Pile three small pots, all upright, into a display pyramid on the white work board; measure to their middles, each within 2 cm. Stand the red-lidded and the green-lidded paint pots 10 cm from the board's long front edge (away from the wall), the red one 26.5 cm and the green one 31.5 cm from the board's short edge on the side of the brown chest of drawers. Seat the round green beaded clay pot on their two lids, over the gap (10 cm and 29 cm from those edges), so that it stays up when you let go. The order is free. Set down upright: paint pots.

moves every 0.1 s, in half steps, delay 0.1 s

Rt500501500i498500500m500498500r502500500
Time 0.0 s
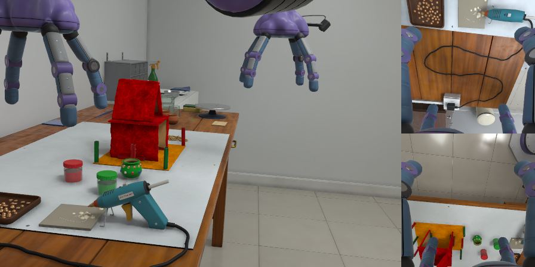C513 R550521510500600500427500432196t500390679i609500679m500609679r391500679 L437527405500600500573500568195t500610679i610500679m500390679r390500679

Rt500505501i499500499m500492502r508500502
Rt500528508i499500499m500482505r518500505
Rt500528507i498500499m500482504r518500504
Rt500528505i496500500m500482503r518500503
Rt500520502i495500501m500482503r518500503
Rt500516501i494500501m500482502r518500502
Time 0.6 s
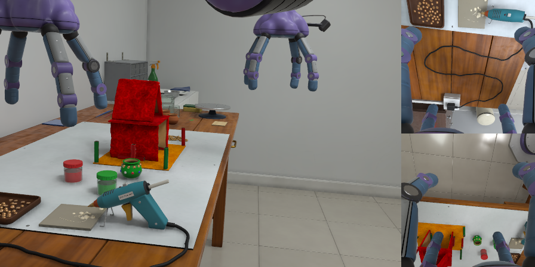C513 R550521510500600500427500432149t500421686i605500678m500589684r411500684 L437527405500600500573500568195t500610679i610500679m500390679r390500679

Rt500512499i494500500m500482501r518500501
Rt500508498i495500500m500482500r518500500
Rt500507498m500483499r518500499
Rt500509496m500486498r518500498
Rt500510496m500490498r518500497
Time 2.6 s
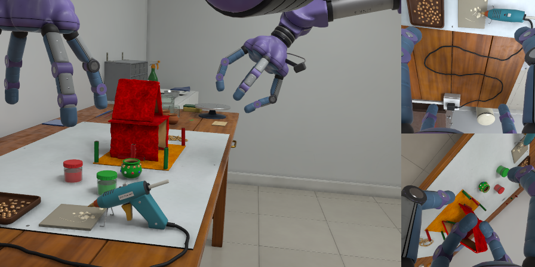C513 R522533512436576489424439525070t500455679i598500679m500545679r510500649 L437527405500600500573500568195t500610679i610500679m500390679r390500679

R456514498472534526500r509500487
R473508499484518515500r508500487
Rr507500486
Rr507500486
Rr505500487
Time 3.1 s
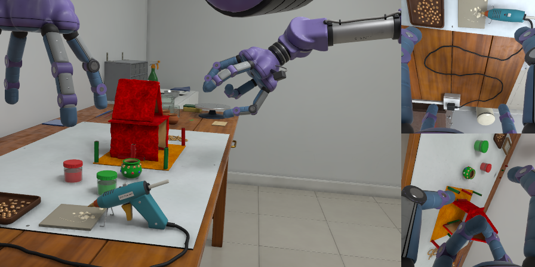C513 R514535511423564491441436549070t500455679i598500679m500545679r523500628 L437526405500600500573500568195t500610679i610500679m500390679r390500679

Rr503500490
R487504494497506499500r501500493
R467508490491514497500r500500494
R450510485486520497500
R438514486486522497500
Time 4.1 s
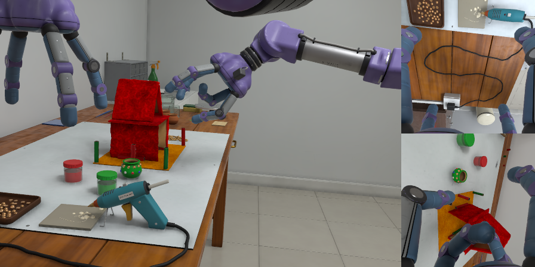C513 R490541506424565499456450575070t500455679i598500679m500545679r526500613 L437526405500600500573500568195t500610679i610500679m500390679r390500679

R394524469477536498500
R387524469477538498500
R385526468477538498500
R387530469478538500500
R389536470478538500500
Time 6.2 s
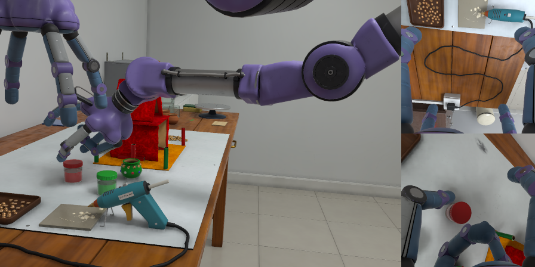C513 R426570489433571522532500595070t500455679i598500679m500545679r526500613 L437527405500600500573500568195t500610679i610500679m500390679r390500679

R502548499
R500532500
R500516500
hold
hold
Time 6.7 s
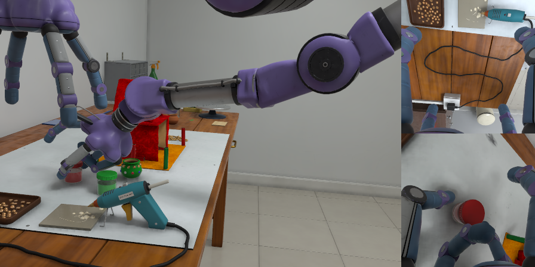C513 R426579488433571523532500595070t500455679i598500679m500545679r526500613 L437527405500600500573500568195t500610679i610500679m500390679r390500679

Rt500512500m500492501
Rt500513501m500493501
Rt500514500m500493501
Rt500508500m500491500
Rm500491499
Rm500491499
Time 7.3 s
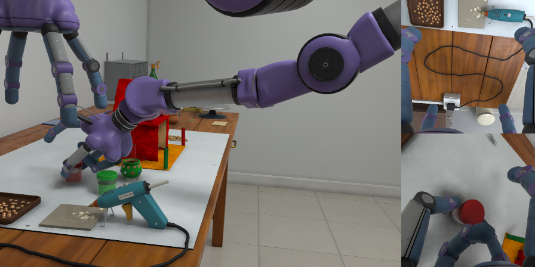C513 R426579488433571523532500595046t500471679i598500679m500537680r526500613 L437527405500600500573500568195t500610679i610500679m500390679r390500679

hold
Rm500495499
Rt500501499m500493498
Rt500502498m500491497
Rt500504497m500490496
Rt500505497m500490496
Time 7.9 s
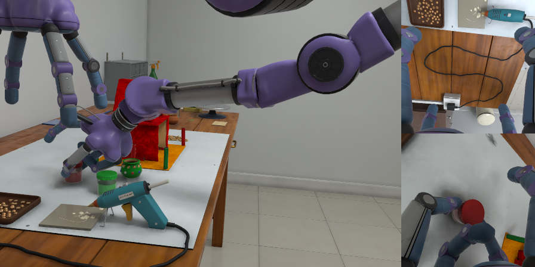C513 R426579488433571523532500595037t500471679i598500679m500527679r526500613 L437527405500600500573500568195t500610679i610500679m500390679r390500679

R500500500t500507497
R500490500t500509497m500492496
R500474500
R504454499
R513436498
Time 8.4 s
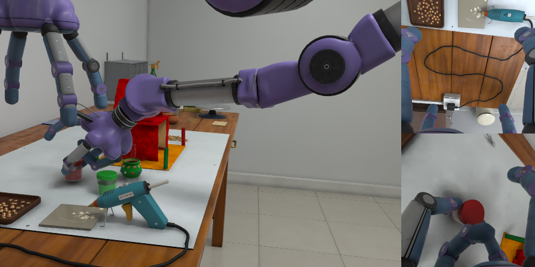C513 R426575488433571523532500595036t500473679i598500679m500528679r526500613 L437527405500600500573500568195t500610679i610500679m500390679r390500679

R530436495
R554454491
R575472487
R590486484
R599496480
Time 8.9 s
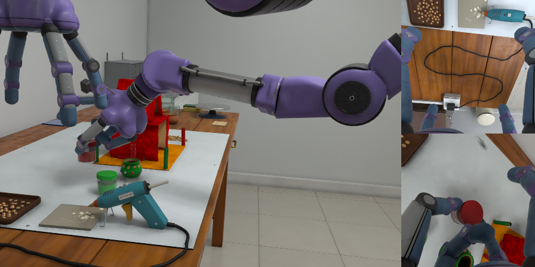C513 R439563486433571523532500595036t500473679i598500679m500528679r526500613 L437527405500600500573500568195t500610679i610500679m500390679r390500679

R604502480
R603502482
R602502481
R604504480
R605508481
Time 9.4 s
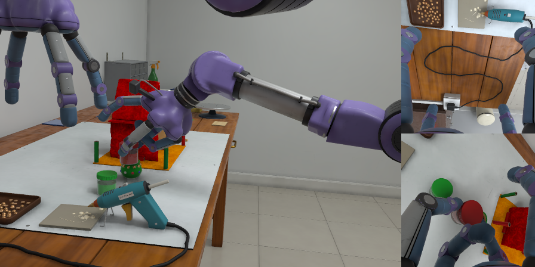C513 R467563480433570523532499595036t500473679i598500679m500528679r526500613 L437527405500600500573500568195t500610679i610500679m500390679r390500679

R599516483
R575538487
R549556491
R526556495
R511540498
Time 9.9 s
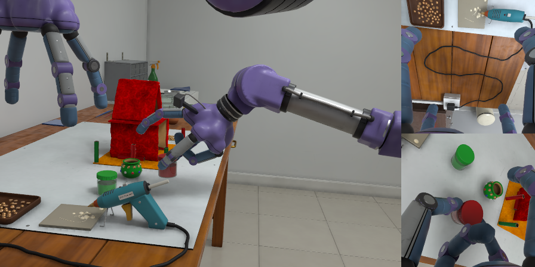C513 R486570477433571523532500595036t500473679i598500679m500528679r526500613 L437527405500600500573500568195t500610679i610500679m500390679r390500679

R502520499
hold
R500500500
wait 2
R500506500
R500514500
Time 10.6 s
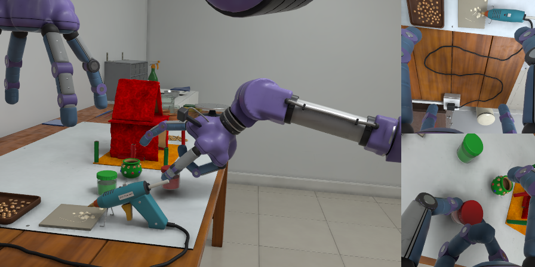C513 R487575477433571523532500595036t500473679i598500679m500528679r526500613 L437527405500600500573500568195t500610679i610500679m500390679r390500679

R500518500
R500518500
R500512500
hold
hold
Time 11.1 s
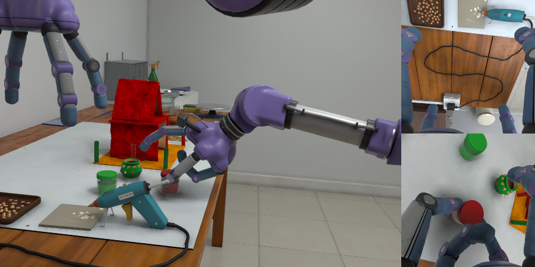C513 R487578477433571523532500595036t500473679i598500679m501528679r526500613 L437526405500600500573500568195t500610679i610500679m500390679r390500679

Rt500488499m500507499
Rt500490497
Rt500490497m500507499
R500500500t500487500m500509500
Rt500491502m499511501
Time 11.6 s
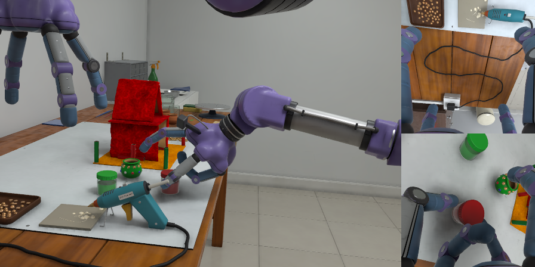C513 R487579477433571522532500595053t500462675i598500679m501535678r526500613 L437527405500600500573500568195t500610679i610500679m500390679r390500679

Rt500495503
hold
hold
hold
R500480500
R496456501
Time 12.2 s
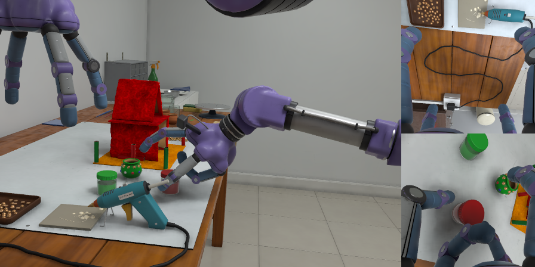C513 R487579477433571522532500595070t500455679i598500679m500545679r526500613 L437527405500600500573500568195t500610679i610500679m500390679r390500679

R479436497498496494500
R460432493497490488500
R433448489493486483500
R414472485493484478500
R401488481495484477500
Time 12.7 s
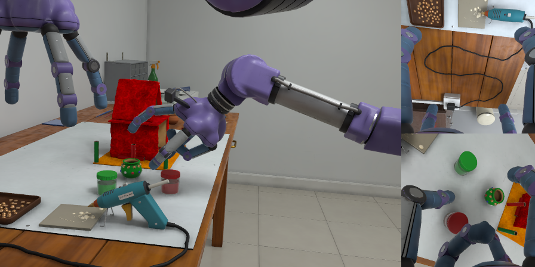C513 R477565475438577516524500597070t500455679i598500679m500545679r526500613 L437526405500600500573500568195t500610679i610500679m500390679r390500679

R401494481497484478500
R411498484497484478500
R424500486497484478500
R445504488498486482500
R466508491498490487500
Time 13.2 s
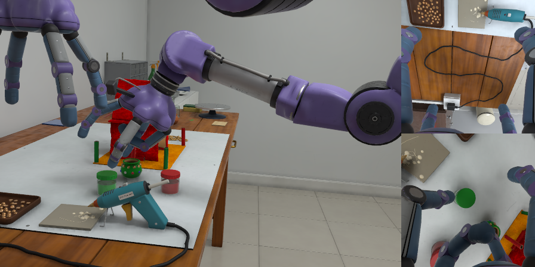C513 R454565470454589504509500600070t500455679i598500679m500545679r526500613 L437527405500600500573500568195t500610679i610500679m500390679r390500679

R486506497
R494502499
R500500500500500500500
hold
hold
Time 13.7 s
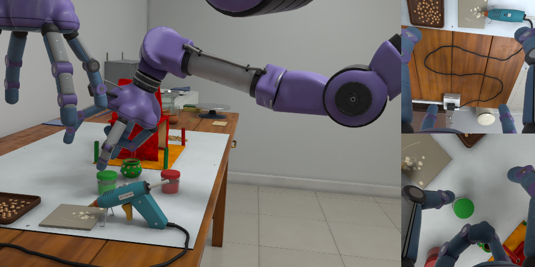C513 R451566469458591502506500600070t500455679i598500679m500545679r526500613 L437527405500600500573500568195t500610679i610500679m500390679r390500679

R499520503
R498540504
R499550503
R498548501
R500540500
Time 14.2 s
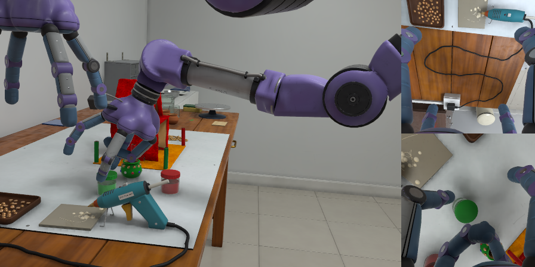C513 R451574470458591502506500600070t500455679i598500679m500545679r526500613 L437527405500600500573500568195t500610679i610500679m500390679r390500679

R500528500
R502514499
hold
hold
hold
Rt500512501m500493501
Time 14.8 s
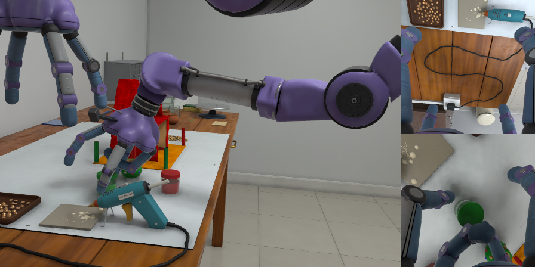C513 R451579470458591502506500600070t500455679i598500679m500545679r526500613 L437527405500600500573500568195t500610679i610500679m500390679r390500679

hold
Rt500514500m500493501
Rt500509499m500491500
Rm500491499
Rm500491499
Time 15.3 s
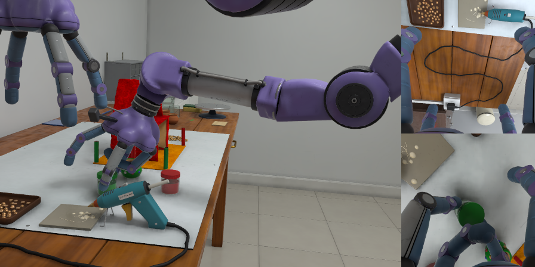C513 R451579470458591502506500600044t500472679i598500679m500535680r526500613 L437527405500600500573500568195t500610679i610500679m500390679r390500679

hold
Rm500493499
Rm500491497
Rt500502499m500489496
Rt500504499m500488495
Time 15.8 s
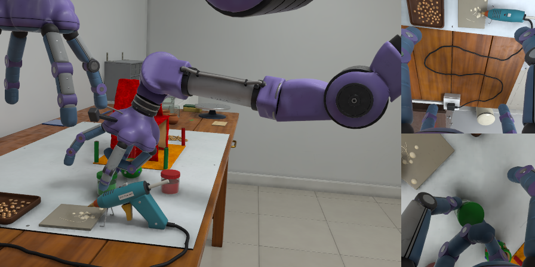C513 R451579470458591502506500600038t500471679i598500679m500528680r526500613 L437527405500600500573500568195t500610679i610500679m500390679r390500679

Rt500506498
Rt500508497m501490494
R498492501500494500500
R498476501500484500500
R502456503500474500500
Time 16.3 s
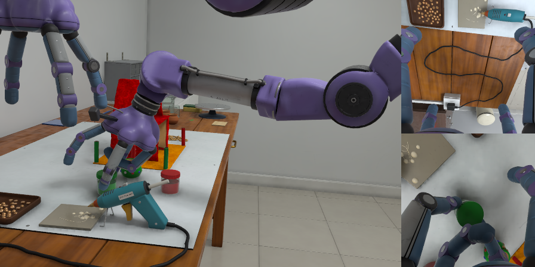C513 R451577470458591500501500600036t500471680i598500679m500527678r526500613 L437527405500600500573500568195t500610679i610500679m500390679r390500679

R506438506500468500500
R523434516500464500500
R547442531500462500500
R571462542499462498500
R582482549499462498500
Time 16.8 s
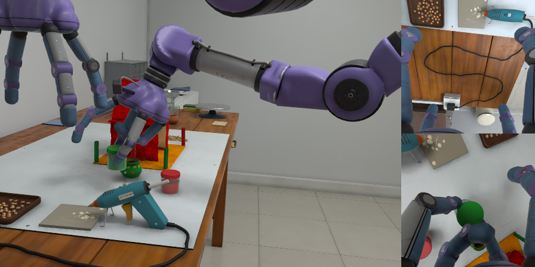C513 R458563474459591489473499596036t500471680i598500679m500527678r526500613 L437526405500600500573500568195t500610679i610500679m500390679r390500679

R588496550497462499500
R589502552497462499500
R585500549499462498500
R577502545499462498500
R560506537499464498500
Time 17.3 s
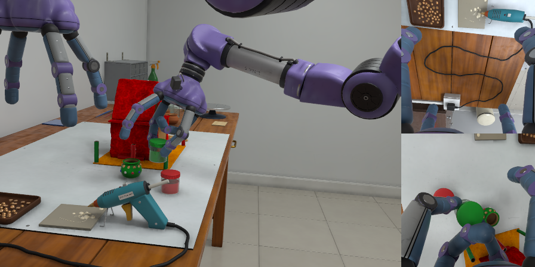C513 R482562487466591475439499579036t500471680i598500679m500527678r526500613 L437527405500600500573500568195t500610679i610500679m500390679r390500679

R541512526499470498500
R523510513499480498500
R511506505
hold
hold
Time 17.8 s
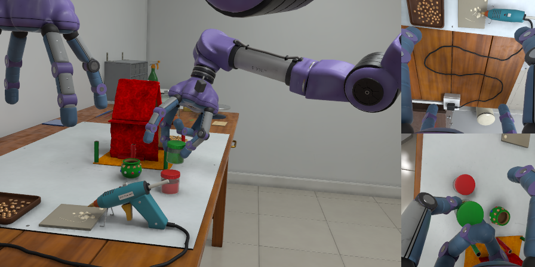C513 R488564490471591469427500569036t500471680i598500679m500527678r526500613 L437527405500600500573500568195t500610679i610500679m500390679r390500679

hold
R499518503
R498536504
R498546501
R500546500
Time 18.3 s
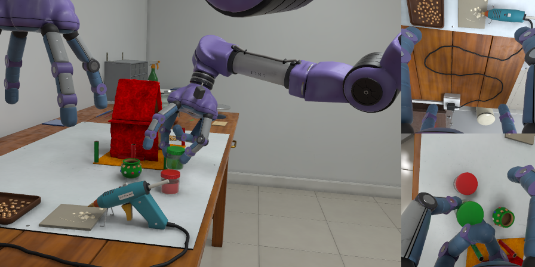C513 R488570491471591469427500569036t500471680i598500679m500527678r526500613 L437527405500600500573500568195t500610679i610500679m500390679r390500679

R500542500
R500536500
R500526500
R500520500
R500510500
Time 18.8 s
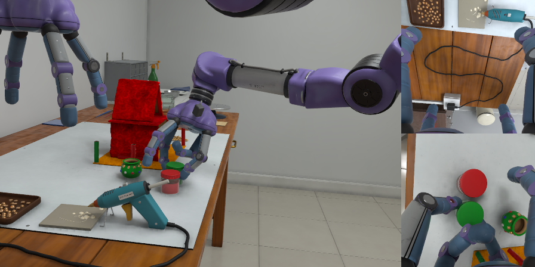C513 R488578491471591469427500569036t500471680i598500679m500527678r526500613 L437527405500600500573500568195t500610679i610500679m500390679r390500679

hold
hold
Rt500490497m500507499
hold
Rt500490497m500507499
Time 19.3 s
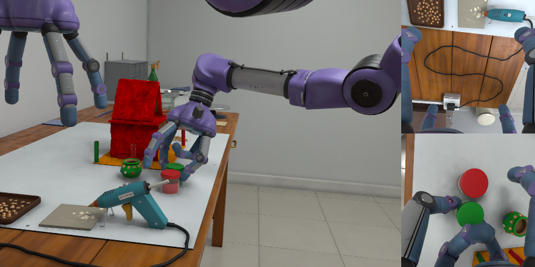C513 R488579491471591470427500569047t500465677i598500679m500531677r526500613 L437527405500600500573500568195t500610679i610500679m500390679r390500679

Rt500484500m500508499
Rt500486502m500510501
Rt500492502m500512502
Rt500499502m500512502
hold
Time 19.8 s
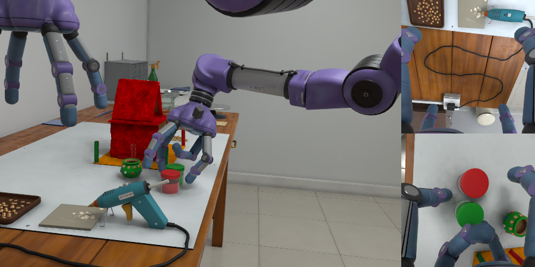C513 R488579491471591470427500569075t500449678i598500679m500543678r526500613 L437527405500600500573500568195t500610679i610500679m500390679r390500679

hold
hold
R500492500
R500482500
R498472501
R498466501500502500500
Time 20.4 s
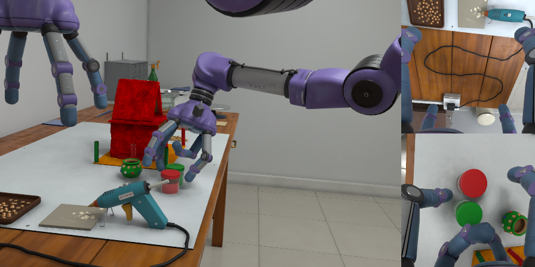C513 R488577491471591470428500569080t500450679i598500679m500550678r526500613 L437527405500600500573500568195t500610679i610500679m500390679r390500679

R494460502500510500500
R489456502500520500500
R477460505498528501500
R468468509498532501500
R458478513500534500500
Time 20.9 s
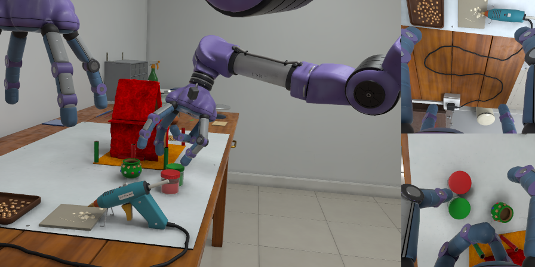C513 R484566492466591475440500580080t500450679i598500679m500550678r526500613 L437526405500600500573500568195t500610679i610500679m500390679r390500679

R454486514500536500500
R453494512500536500500
R452500515500536500500
R453500512500536500500
R456502512503536501500
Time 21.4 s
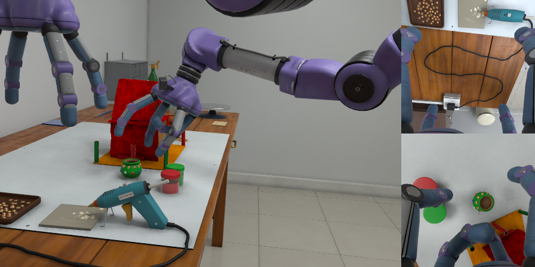C513 R473564496461591485465501594080t500450679i598500679m500550678r526500613 L437526405500600500573500568195t500610679i610500679m500390679r390500679

R461502509503534501500
R466504510503536501500
R471506507501536502500
R479508504501534502500
R485506503503530501500
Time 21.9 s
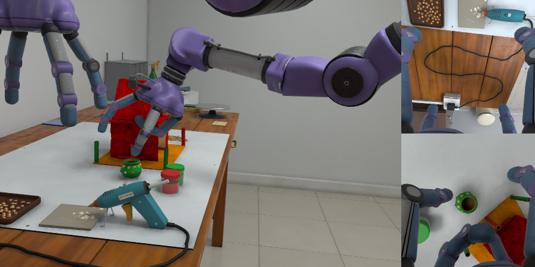C513 R463565499458591498498501600080t500450679i598500679m500550678r526500613 L437527405500600500573500568195t500610679i610500679m500390679r390500679

R491508501502524499500
R496506501
R497504499500504500500
R500500500
hold
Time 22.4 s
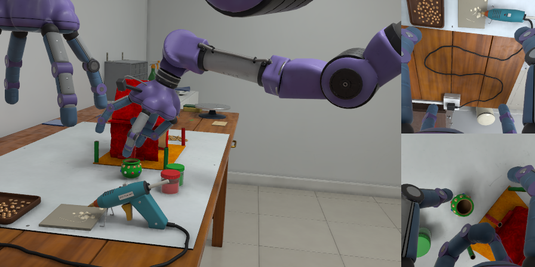C513 R461566500459591506515500599080t500450679i598500679m500550678r526500613 L437526405500600500573500568195t500610679i610500679m500390679r390500679

hold
R497520502
R492542503
R494554502
R498552501
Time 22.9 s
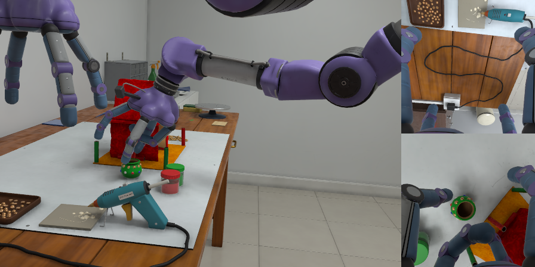C513 R460572500459591506515501599080t500450679i598500679m500550678r526500613 L437527405500600500573500568195t500610679i610500679m500390679r390500679

R500542500
R500530500
R500516500
R502506499
hold
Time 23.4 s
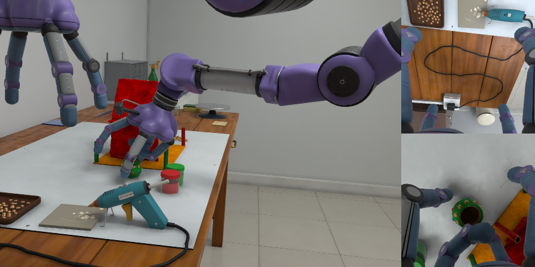C513 R460580500458591506515500599080t500450679i598500679m500550678r526500613 L437527405500600500573500568195t500610679i610500679m500390679r390500679

hold
hold
Rt500515500m500493502
hold
Rt500514499m500492501
Rm500489499
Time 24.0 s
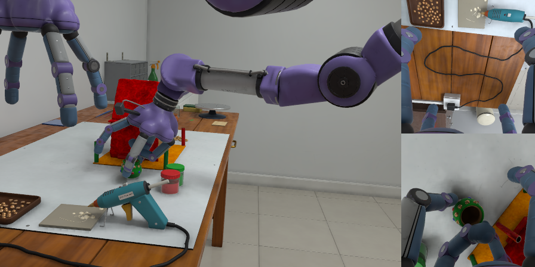C513 R460580500458591506515500599059t500465679i598500679m500543680r526500613 L437527405500600500573500568195t500610679i610500679m500390679r390500679

Rt500503500m500489498
Rm499489498
Rt500503500m499488498
Rt500505499m499488497
Rt500508497m499487496
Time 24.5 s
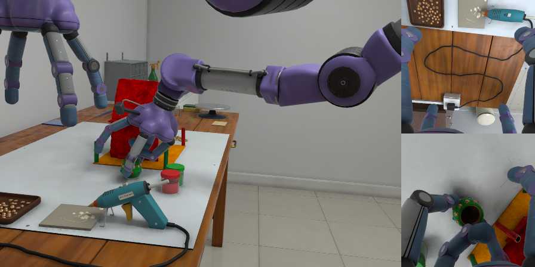C513 R460580500458591506515500599052t500465680i598500679m500536681r526500613 L437527405500600500573500568195t500610679i610500679m500390679r390500679

Rt500511496m500485494
Rt500513494m500484493
Rt500515493
hold
R500492500
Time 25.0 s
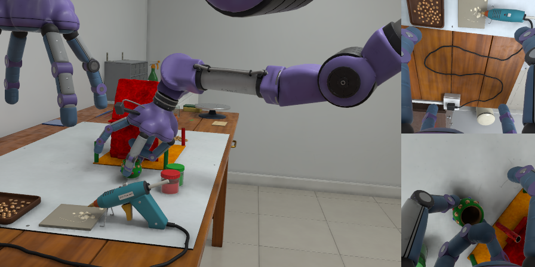C513 R460580500458591506515500599050t500467679i598500679m500537681r526500613 L437527405500600500573500568195t500610679i610500679m500390679r390500679

R500474500
R500454500
R503438498
R519432490
R546436475500500500500
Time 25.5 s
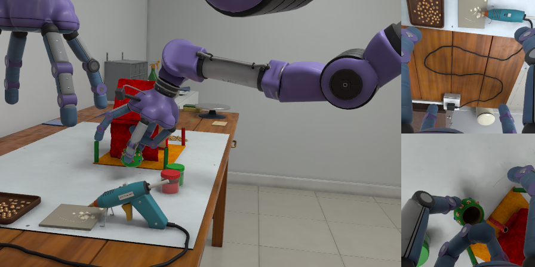C513 R461567499458591506515500599046t500470678i598500679m499535680r526500613 L437527405500600500573500568195t500610679i610500679m500390679r390500679

R570458461
R581482452
R582498451
R577504454
R562508464
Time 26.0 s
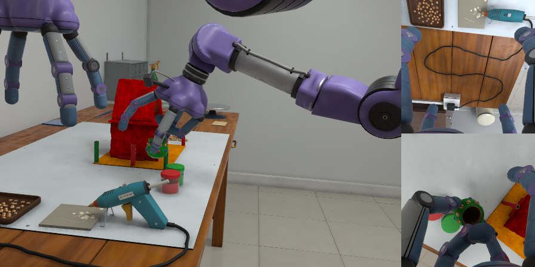C513 R481562487458590507515499599046t500470678i598500679m499535680r526500613 L437526405500600500573500568195t500610679i610500679m500390679r390500679

R543512474
R525512486
hold
R502502499
hold
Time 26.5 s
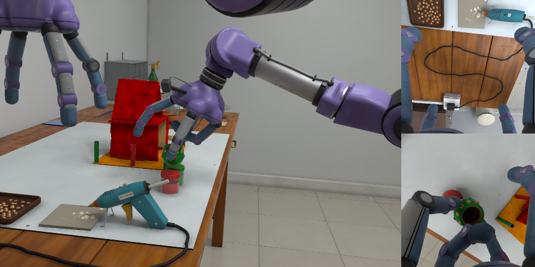C513 R487563484458591507515500599046t500470678i598500679m499535680r526500613 L437527405500600500573500568195t500610679i610500679m500390679r390500679

hold
R501508497
R499516496
R499516496
R501512497
hold
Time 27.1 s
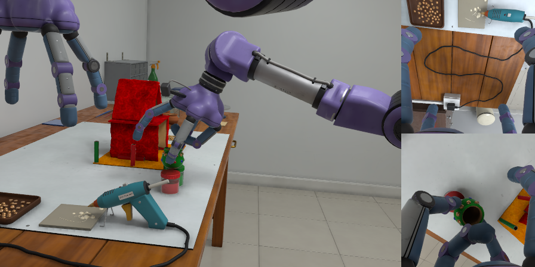C513 R487566483458591506515500599046t500470678i598500679m499535680r526500613 L437527405500600500573500568195t500610679i610500679m500390679r390500679

hold
hold
R500502500t500486500m500509500
Rt500490497m500507499
Rt500490496
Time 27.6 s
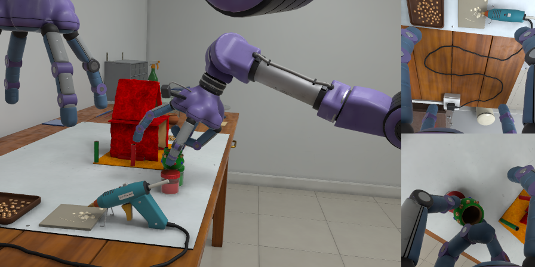C513 R487567483458591506515500599053t500464677i598500679m500537679r526500613 L437526405500600500573500568195t500610679i610500679m500390679r390500679

Rt500484500m500508499
R500500500t500485503m500510500
Rt500490504m500511500
Rm500509500
Rm500505500
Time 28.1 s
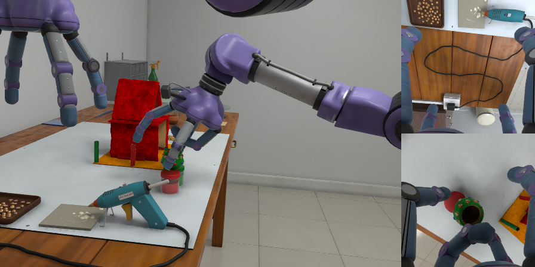C513 R487567483458591506515500599087t500446679i598500679m500552679r526500613 L437527405500600500573500568195t500610679i610500679m500390679r390500679

hold
hold
R500476500
R502448499
R509422499
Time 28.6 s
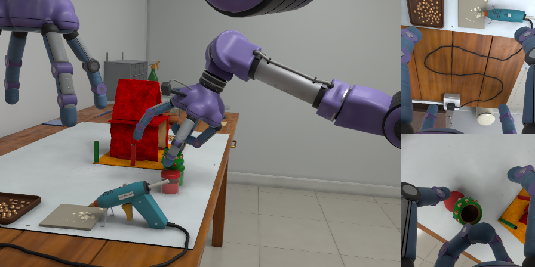C513 R488562483458591506515500599089t500446679i598500679m500554679r526500613 L437527405500600500573500568195t500610679i610500679m500390679r390500679

R518410498
R528412496
R537424495
R537446495
R528466496
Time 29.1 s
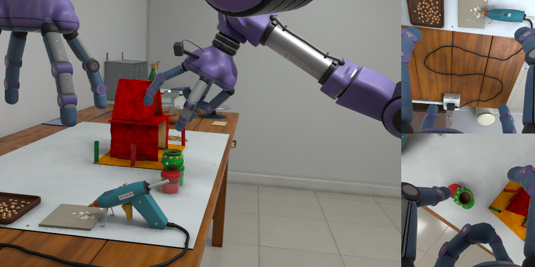C513 R495541481458590507515499599089t500446679i598500679m500554679r526500613 L437526405500600500573500568195t500610679i610500679m500390679r390500679

R515484497
hold
hold
hold
hold
